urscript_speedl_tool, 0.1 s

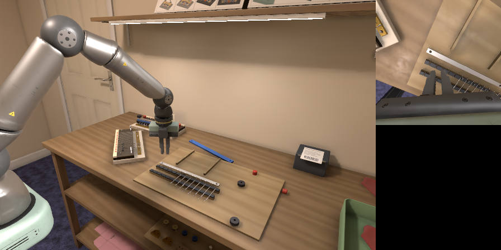R -91 445 802, 0 100 0, 100 0 -3, 11. Base. Camera 1343, 0 38 92, 100 0 0

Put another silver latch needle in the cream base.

speedl(in_tool([-0.086, 0.204, 0.057, 0.03, 0.02, 1.42]), a=5)
rq_move(230)
set_base([0.000, 0.000, 0.00])
